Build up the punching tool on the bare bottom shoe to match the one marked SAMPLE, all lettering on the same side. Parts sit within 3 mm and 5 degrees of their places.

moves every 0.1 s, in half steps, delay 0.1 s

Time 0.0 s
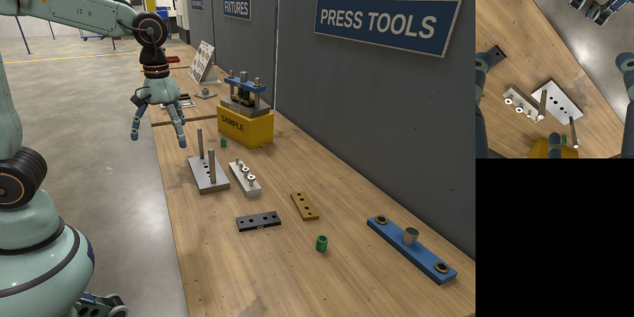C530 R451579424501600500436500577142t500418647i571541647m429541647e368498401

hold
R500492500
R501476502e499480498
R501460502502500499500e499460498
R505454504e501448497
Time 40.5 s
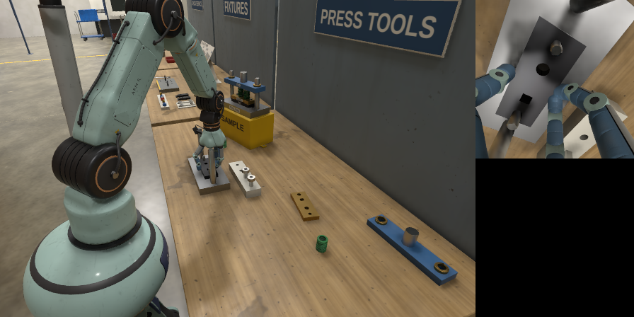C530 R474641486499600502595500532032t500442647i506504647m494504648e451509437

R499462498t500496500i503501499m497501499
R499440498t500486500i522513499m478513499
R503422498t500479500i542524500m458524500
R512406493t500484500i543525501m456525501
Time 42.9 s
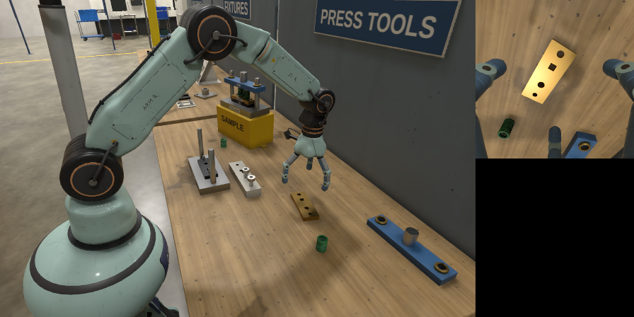C530 R552629438499600500598501517120t500432647i559534647m442534647e485519411

R515542493499502498500
R503524501
hold
hold
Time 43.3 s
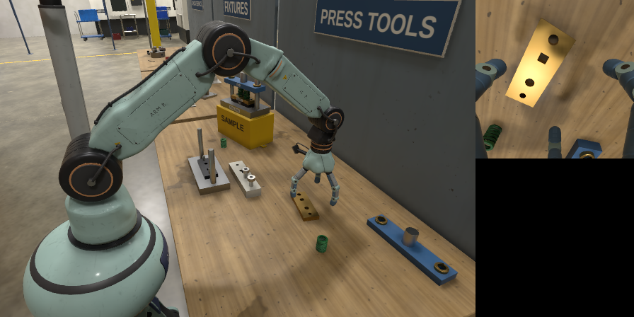C530 R557638435499600500599501516120t500432647i559534647m442534647e490525411

R500500500
R500502500
R499514498
R498526497
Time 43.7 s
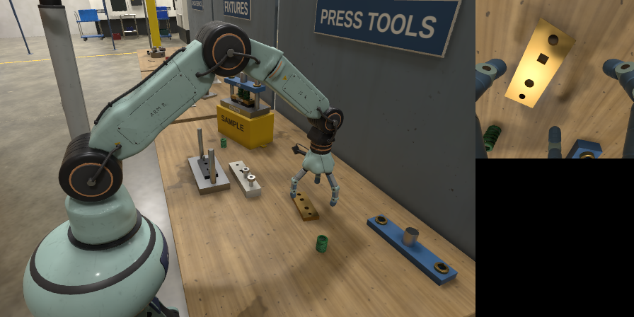C530 R557639435500600500599500516120t500432647i559534647m442534647e490525411

R498532497502500499500
R499532498
R500528500
R500524500
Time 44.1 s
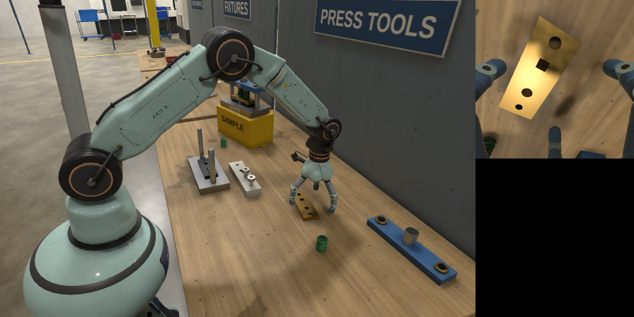C530 R557646434500600501599500516120t500432647i559534647m442534647e492528411

R500514500
hold
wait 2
Rt500503500i496497500m504497500
hold
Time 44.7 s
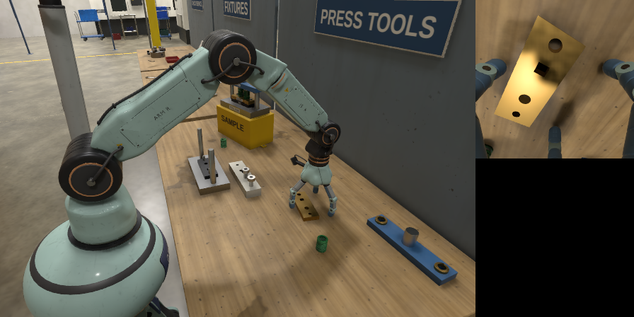C530 R557648434500600501599500516119t500432647i559534647m442534647e493530412

Ri495497500m504497500
Rt500503500i495498500m505497500
Rt500503500i495498500m505498500
Rt500503500i495498500m505498500
Rt500503500i495497500m505497500
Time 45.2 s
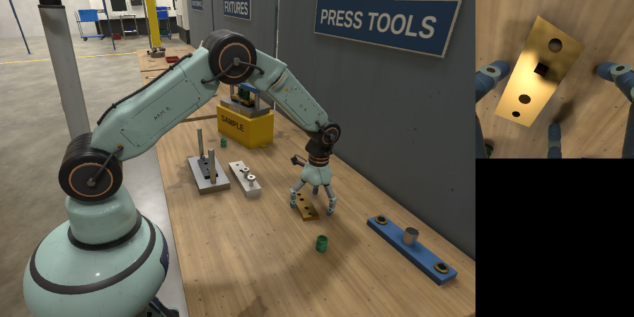C530 R557648434500600501599500516107t500436647i552530646m448530646e493530411

Rt500504500i495497500m505497500
Rt500504500i495497500m505497500
Rt500504500i495497500m505497500
Rt500499500i496497500m504497500
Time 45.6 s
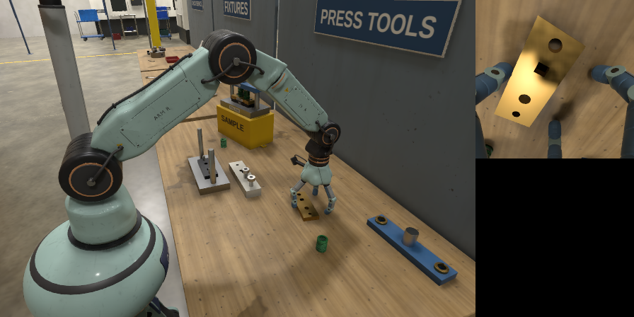C530 R557648434500600501599500516096t500440647i546527646m454527646e493530411

Ri496497500m504497500
Ri496497500m504497500
Ri496498500m505498500
Ri496498500m505498500
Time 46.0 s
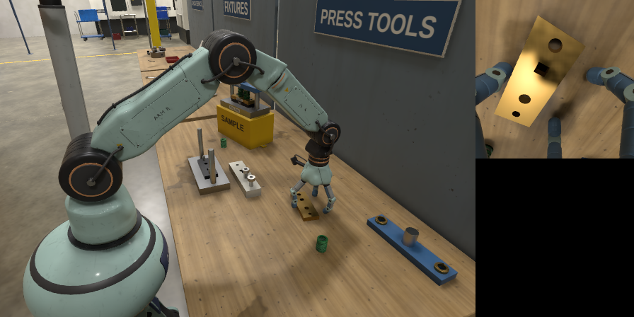C530 R557648434500600501599500516089t500439647i542524646m458524646e493530411

Ri496498500m504498500
Ri496498500m504497500
Ri496498500m504497500
Ri496498500m504498500
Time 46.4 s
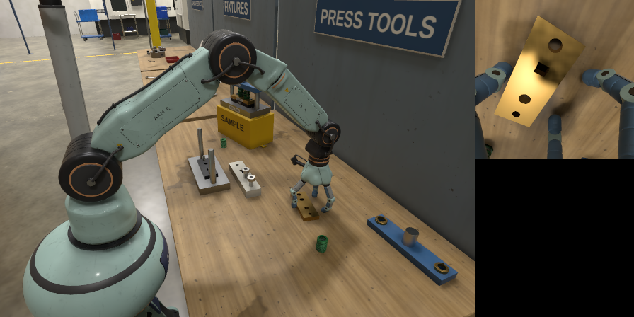C530 R557648434500600501599500516082t500439647i538522646m463521646e493530411

Ri496498500m504498500
Ri496498500m504498500
Ri496497500m504498500
Ri496497500m504498500
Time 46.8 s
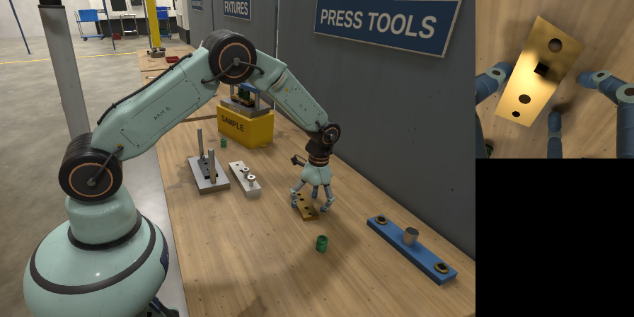C530 R557648434500600501599500516076t500439647i533519647m467519647e493530411

Ri496497500m504498500
Ri496498500m504498500
Ri496498500m504497500
Ri496498500m504497500
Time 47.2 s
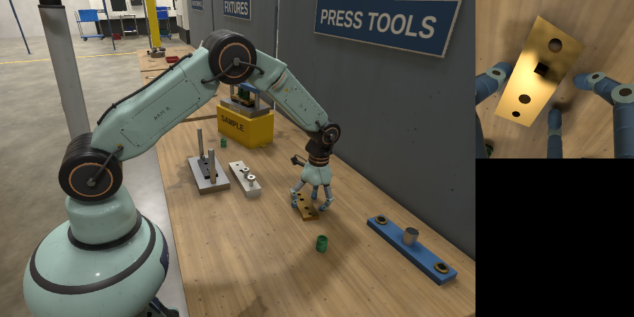C530 R557648434500600501599500516068t500439647i528516646m472516647e493530411

Ri496498500m504498500
Ri496498500m504498500
Ri496498500m504498500
Ri496498500m504498500
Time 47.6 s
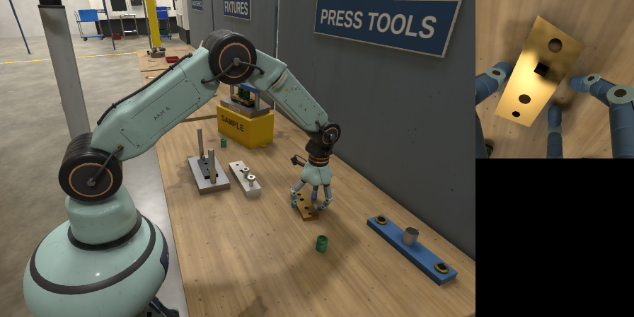C530 R557648434500600501599500516062t500439647i524514646m476514647e493530411

Ri496498500m504498500
Ri496498500m504498500
Ri496498500m504497500
Ri496497500m504497500
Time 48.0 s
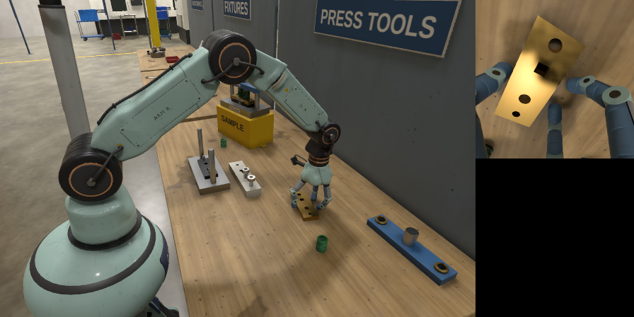C530 R557648434500600501599500516055t500439647i520512647m481511647e493530411

Ri496497500m504497500
Ri496497500m504498500
Ri496498500m505498500
Ri495498500m505498500
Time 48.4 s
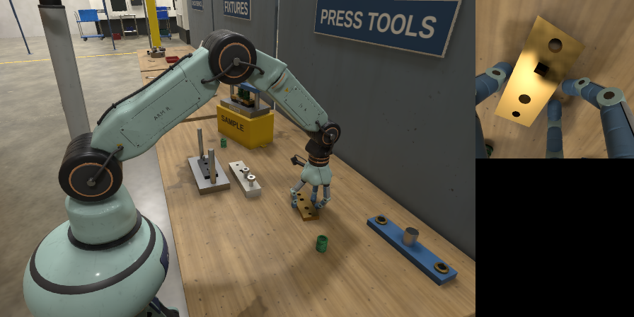C530 R557648434500600501599500516048t500439647i516509647m485508647e493530411

Ri495498500m505497500
Ri495497500m505497500
Ri495497500m505497500
Ri495497500m505497500
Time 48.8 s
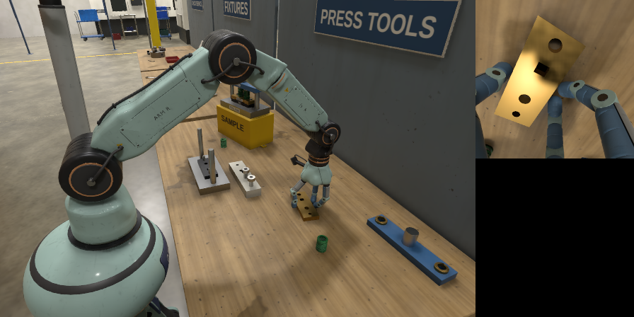C530 R557648434500600501599500516040t500439647i510506647m490506647e493530411

Ri495497500m505497500
Rt500510500i494496496m506496496
Rt500523499i481489486m519489486
Rt500534495i471484473m529483472
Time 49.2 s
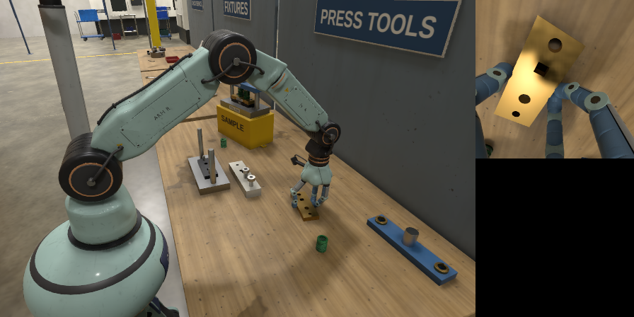C530 R557648434500600501599500516033t500441647i507503647m494503647e493530411

Rt500536494i468482470m532482469
Rt500536493m532481469
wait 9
R500480500
R498458501500498500500
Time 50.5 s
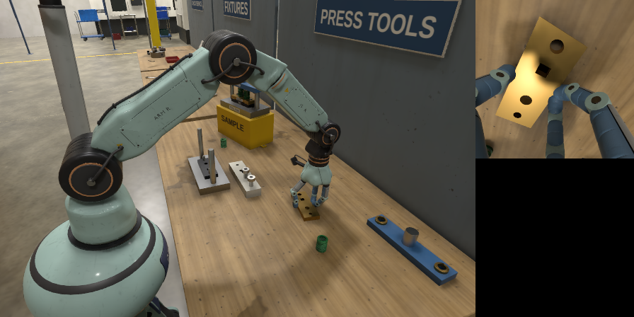C530 R557648434500600501599500516030t500444646i505504646m495503646e493530412

R485432507500486500500
R471414513500472500500
R451418523498452501500
R436434530499438503500
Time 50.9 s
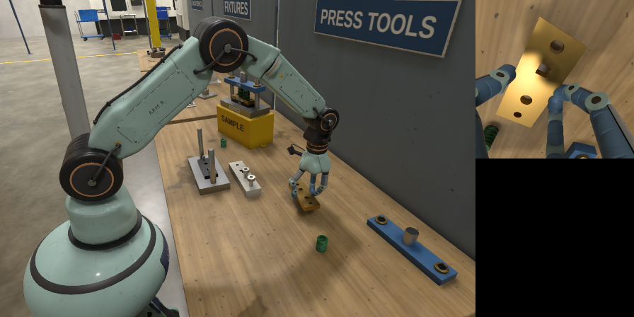C530 R553634436501600501595499531030t500444646i505504646m495504646e484518411

R429448534499430503500
R428458535499430503500
R428464535499430503500
R428464535499428503500
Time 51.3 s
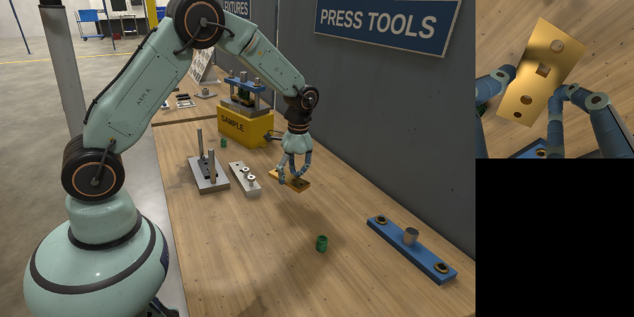C530 R540625443501600501572499569030t500444646i505504646m495504646e475510412

R429462534499430503500
R429462534499430503500
R431464533499430503500
R431464533499430503500
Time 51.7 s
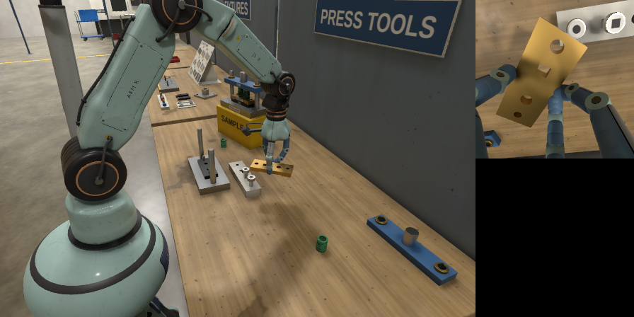C530 R524617451500600501527499596030t500444646i505504646m495504646e465503412

R429462534500432500500
R429462534500430500500
R428464533498430501500
R429464534499430503500
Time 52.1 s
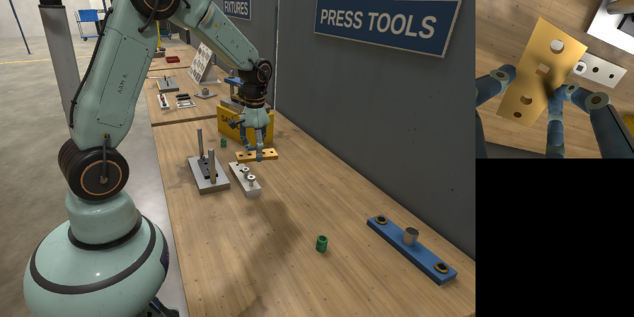C530 R509610458500600501475500597030t500444646i505504646m495504646e454497411

R429462534499430503500
R429462534498430501500
R429462534500430500500
R431464533500430500500
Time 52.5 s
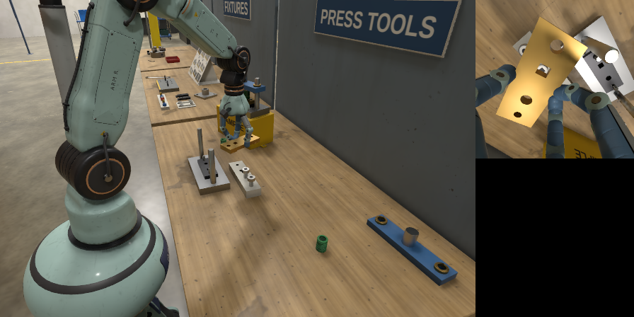C530 R492602467500600500424500565030t500444646i505504646m495504646e443493409

R431466533500430500500
R429470534498430501500
R429478534498432501500
R431492533500432500500
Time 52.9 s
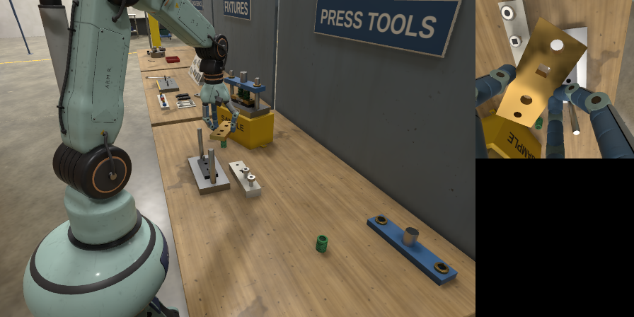C530 R476595474500600499402500518030t500444646i505504646m495504646e437491408

R434520534500434500500
R441548530500440500500
R460578520500460500500
R482594509501482502500
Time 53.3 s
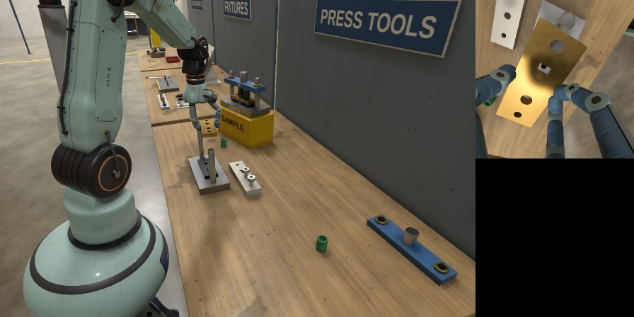C530 R464601480500600499403500476030t500444646i505504646m495504646e436492412

R497598502503494501500
R502588499502500499500
R502566499
R500542500
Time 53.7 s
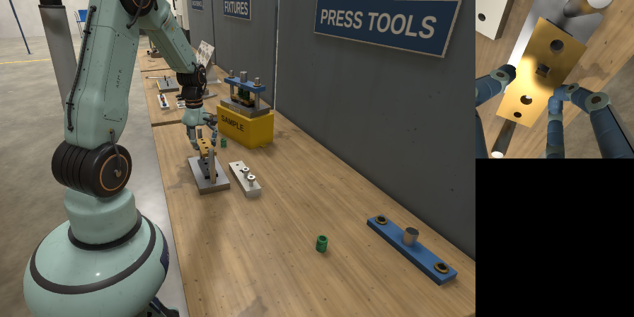C530 R461621482500600499406499467030t500444646i505504646m495504646e440497424

R499518498
R501504497
hold
hold
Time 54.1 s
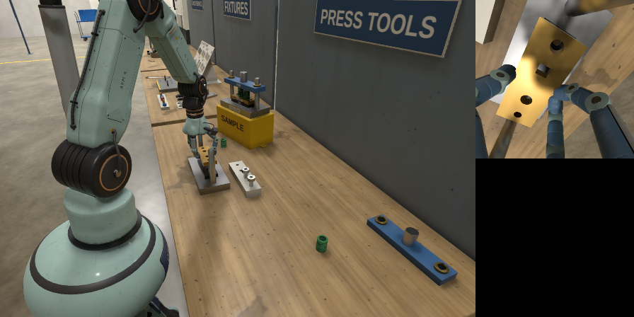C530 R461628482500600499405499467030t500444646i505504646m495504646e442500428

R500506500502500496500
R497516499506500494500
R497520499
R500516500
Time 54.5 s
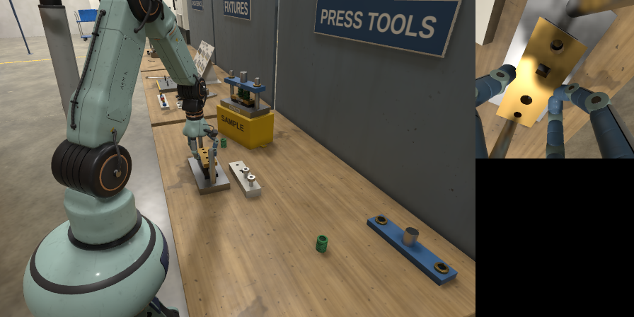C530 R461630482501600501405502467030t500444646i505504646m495504646e442500428

R502514499
R500510500
R500504500
hold
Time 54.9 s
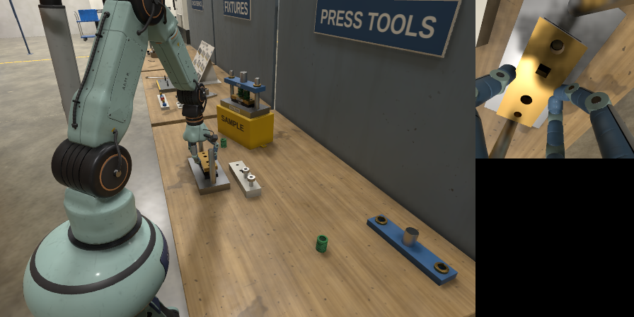C530 R461634482502600501405502467030t500444646i505504646m495504646e443502431

hold
hold
R499504498
R499512498
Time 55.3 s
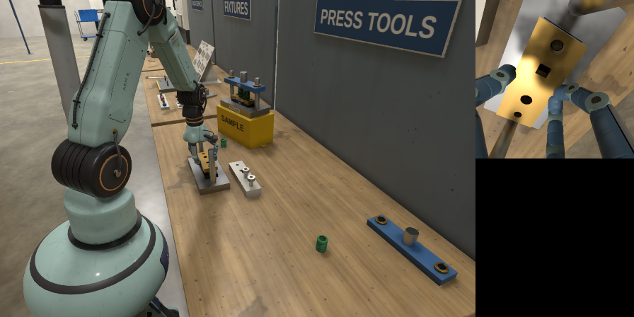C530 R461634482502600501405502468030t500444646i505504646m495504646e443502431

R500512500
R501508502
R500502500
R500498500
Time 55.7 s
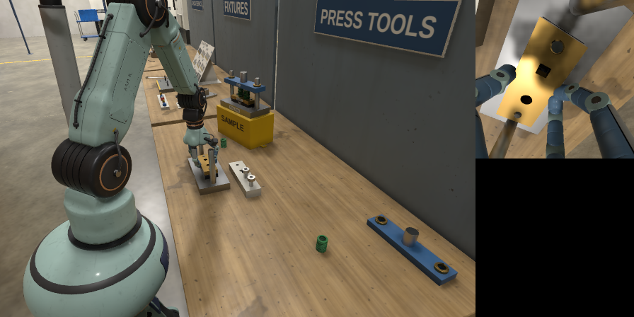C530 R461637482502600501405502467030t500444646i505504646m495504646e444503433

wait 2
R500498500t500518499i482489488m518489487
Rt500499500i499500500m501500500
R500496500t500498500i502501500m498501500
R500492500t500519501i516508500m489505501
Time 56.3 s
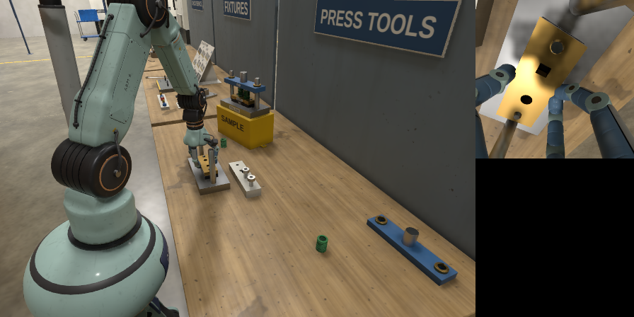C530 R461637482502600501405502468033t500443646i506505647m494505647e444504433

R500480500t500517501i511505500m491503500
R499464498t500506500i490493496m509493496
R496442498500502500500t500501499i489493497m509494496
R499422503t500505500i511506500m486508500
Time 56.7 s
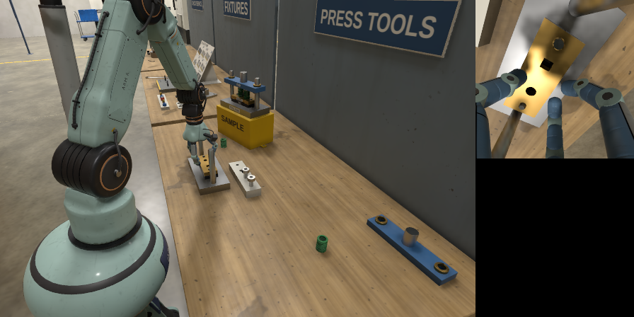C530 R461631482502600502405503468030t500454647i510506646m492505646e442501430

R504406510498506501500t500518499
R508398521498512501500
R513402539498522501500t500511499
R519412557498532501500
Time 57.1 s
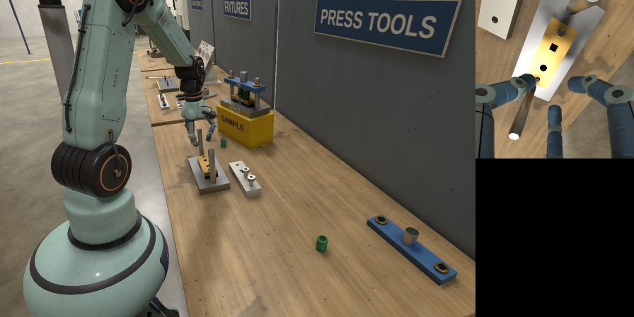C530 R462611485502600501403503474042t500468646i524514646m476514647e438495420

R525434579498542501500
R528460595499550503500
R531488603501556502500
R532508605500558500500
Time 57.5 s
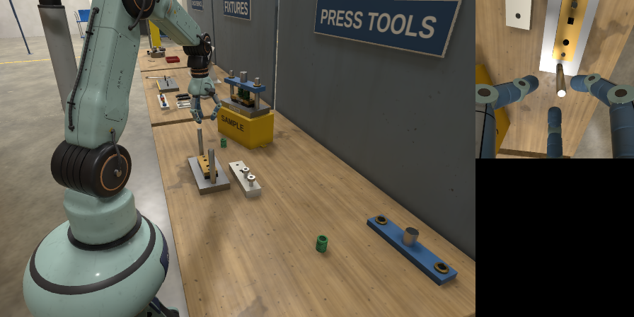C530 R468598503501600500400501507043t500470646i526515647m474515647e439498426

R532524605500558500500
R533536602501558502500
R531546599503554501500
R529556593502552499500
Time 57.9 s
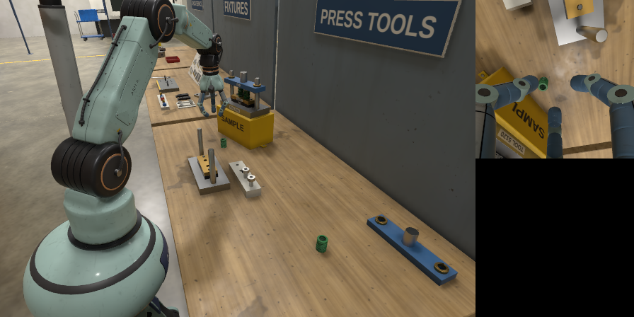C530 R475604525500600499413501548043t500470646i526515647m474515647e445513444

R524570581502546499500
R522584569503538501500
R516592549503526501500
R512594530502516499500
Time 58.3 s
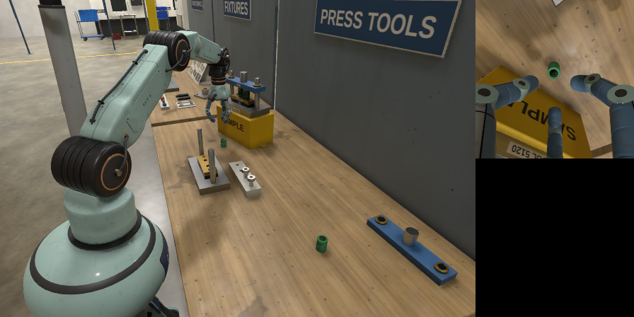C530 R479619541499600499432500573043t500470646i526515647m474515647e450534460

R504576514502508499500
R500552504
R500524500
R500508500
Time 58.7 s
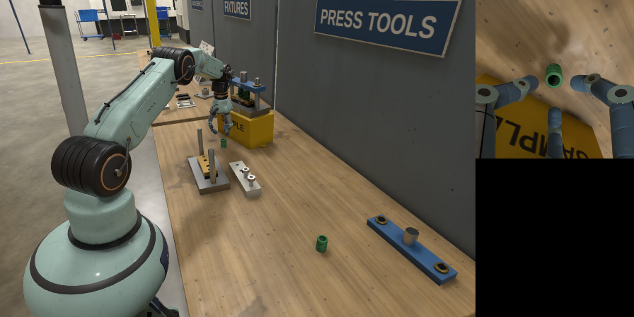C530 R480633544500600499436500577043t500470646i526515647m474515647e451545465

hold
R500500500
R501502502
R501514502502500499500
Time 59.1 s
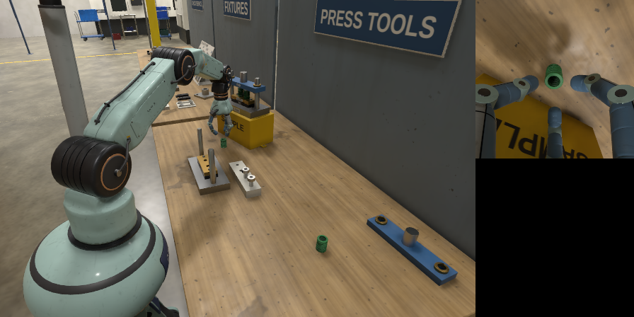C530 R480633544500600500436500576043t500470646i526515647m474515647e451545465

R500526500
R502530499
R502530499
R500530500
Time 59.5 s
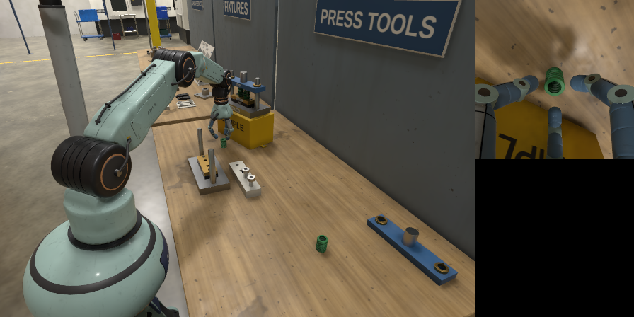C530 R481639544500600500436500577043t500470646i526515647m474515647e452547466

R500524500
R500514500
hold
hold
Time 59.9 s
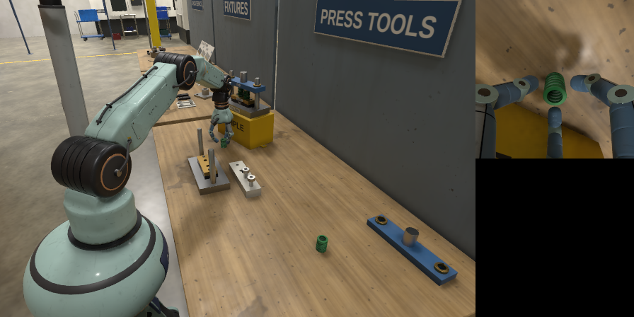C530 R481643544500600500436500577043t500470646i526515647m474515647e452549467

hold
hold
hold
R498502501
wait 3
Rt500504501i496498500m505497500
hold
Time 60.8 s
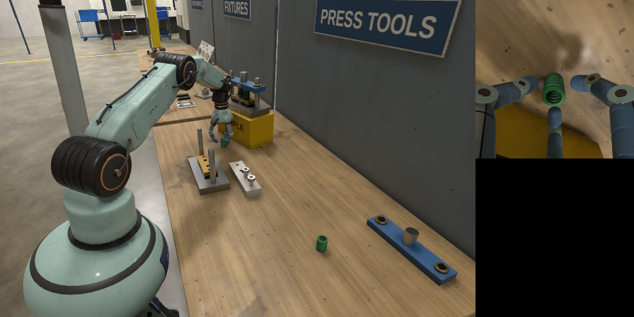C530 R480643544500600500436500577043t500470646i526515647m474515647e452549467

Rt500505500i496498500m505497500
Rt500506500i496497500m505497500
Rt500506500i496497500m505497500
Rt500505500i496497500m505497500
